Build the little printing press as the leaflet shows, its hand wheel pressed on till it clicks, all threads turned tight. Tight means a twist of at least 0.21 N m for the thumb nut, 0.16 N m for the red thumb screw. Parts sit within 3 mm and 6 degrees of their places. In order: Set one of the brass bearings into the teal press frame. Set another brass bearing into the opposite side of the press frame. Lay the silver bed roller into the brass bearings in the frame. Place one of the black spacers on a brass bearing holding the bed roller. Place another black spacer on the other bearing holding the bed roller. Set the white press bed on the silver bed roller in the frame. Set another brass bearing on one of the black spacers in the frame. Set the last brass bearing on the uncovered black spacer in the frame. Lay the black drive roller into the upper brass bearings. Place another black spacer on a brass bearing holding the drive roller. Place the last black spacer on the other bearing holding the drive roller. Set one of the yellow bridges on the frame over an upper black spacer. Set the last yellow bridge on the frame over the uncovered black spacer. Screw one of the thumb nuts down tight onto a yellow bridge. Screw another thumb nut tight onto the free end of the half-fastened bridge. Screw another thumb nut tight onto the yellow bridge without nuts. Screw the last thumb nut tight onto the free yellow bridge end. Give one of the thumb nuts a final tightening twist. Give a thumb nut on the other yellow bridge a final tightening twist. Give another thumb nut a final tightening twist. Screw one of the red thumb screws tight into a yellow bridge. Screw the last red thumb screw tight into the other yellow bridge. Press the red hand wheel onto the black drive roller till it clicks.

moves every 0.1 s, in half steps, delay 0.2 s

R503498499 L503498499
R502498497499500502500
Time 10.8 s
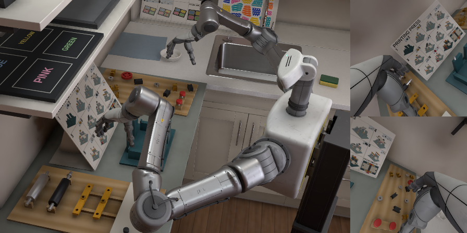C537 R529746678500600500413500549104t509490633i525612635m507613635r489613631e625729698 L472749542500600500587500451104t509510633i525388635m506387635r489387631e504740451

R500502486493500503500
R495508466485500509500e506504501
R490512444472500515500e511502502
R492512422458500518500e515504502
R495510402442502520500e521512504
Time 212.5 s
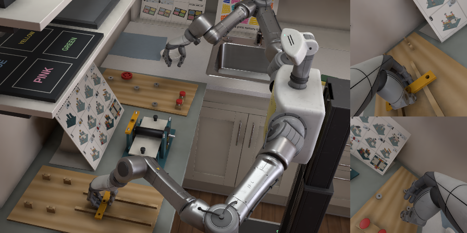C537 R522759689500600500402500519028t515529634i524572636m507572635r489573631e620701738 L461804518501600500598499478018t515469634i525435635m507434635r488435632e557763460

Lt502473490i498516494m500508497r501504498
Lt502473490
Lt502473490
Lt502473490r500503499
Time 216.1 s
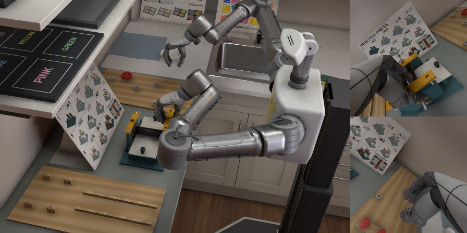C537 R522759689500600500402500519028t515529634i524572636m507572635r489573631e620702738 L516771600501600500598499480017t516467634i525435635m507435635r489435631e521732508

L502498497t501473490
Lt501473490
Lt501473490
L499500497t501473490
L498506499502504501500t501473490
L498514499t501473490
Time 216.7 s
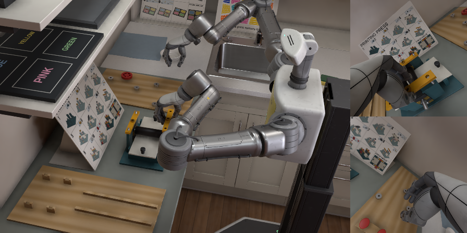C537 R522759689500600500402500519028t515529634i524572636m507572635r489573631e620702738 L516771600501600500598499480017t516467634i525435635m507435635r489435631e521732508

L499520497502504501500t501473490
L499522497t501473490
L499518497t501473490
L501512498t501473490
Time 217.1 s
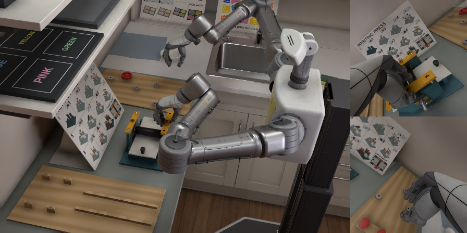C537 R522759689500600500402500519028t515529634i524572636m507572635r489573631e620702738 L515775600500600501597500478017t516467634i525435635m507435635r489435631e521735507

L503506499t501473490
Lt501473490
L502500497t501473490
Lt501473490
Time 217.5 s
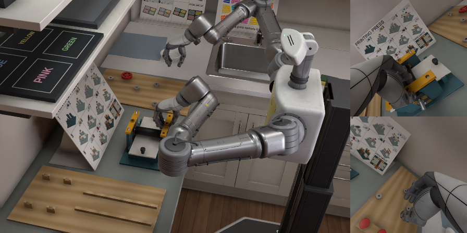C537 R522759689500600500402500519028t515529634i524572636m507572635r489573631e620702738 L515778600500600501597500478017t516467634i525435635m507435635r489435631e521737506

Lt501473490
Lt501473490
L501502498t501473490
L501510498t501473490
L503514499t501473490
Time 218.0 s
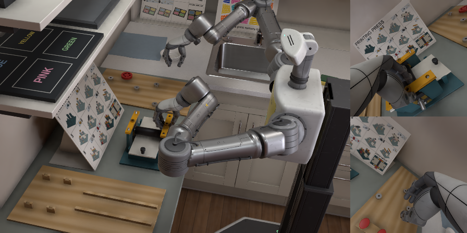C537 R522759689500600500402500519028t515529634i524572636m507572635r489573631e620702738 L515778600500600501597500478017t516467634i525435635m507435635r489435631e521738506

L501512498t501473490
L502508497t500486496i499507498m500504499r500502499
Lt500499500i500500501m500500501r500500501
Lt500501500i500499500m500499500r500499500
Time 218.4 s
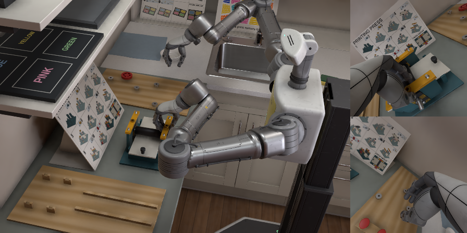C537 R522759689500600500402500519028t515529634i524572636m507572635r489573631e620702738 L515781600500600501597500478017t516468634i525435635m507435635r489435631e521740506

hold
Lt500501500i500500499m500499499r500499499
Li500499500r500498500
Lt499504500i500495500m500495500r500495500
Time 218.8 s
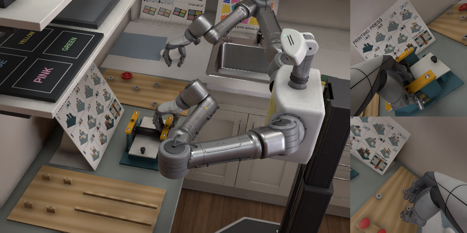C537 R522759689500600500402500519028t515529634i524572636m507572635r489573631e620702738 L515781600500600501597500478021t515470634i526433635m507433635r489434631e521740506

Lt499505500i499493500m500494500r500493500
Lt500503500
Lt500499500i500498500r500497500
hold
hold
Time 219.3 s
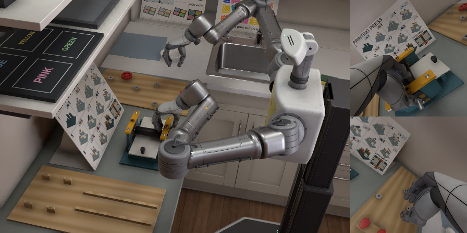C537 R522759689500600500402500519028t515529634i524572636m507572635r489573631e620702738 L515781600500600501597500478031t515474634i525426635m507427635r489427631e521740506

L501484498
L501466498
L504446498
L504436498
